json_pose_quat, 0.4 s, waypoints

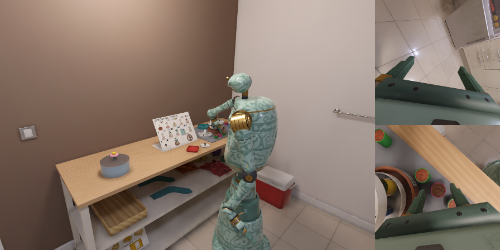R 286 -610 937, -43 -21 -88, -45 89 0, 60. L -77 325 589, -75 26 -60, -18 80 57, 110. Base. Camera -9 1355 1621, 30 -91 -30, -95 -31 0
{"right": {"position": [0.286, -0.610, 0.937], "rotation": [0.239, 0.223, -0.943, 0.055], "gripper": 0.060}, "left": {"position": [-0.077, 0.325, 0.589], "rotation": [0.377, 0.205, -0.871, -0.239], "gripper": 0.110}, "base": [0.000, 0.000, 0.000]}

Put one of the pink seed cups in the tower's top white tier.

{"right": {"position": [0.285, -0.613, 0.895], "rotation": [0.240, 0.223, -0.943, 0.055]}}
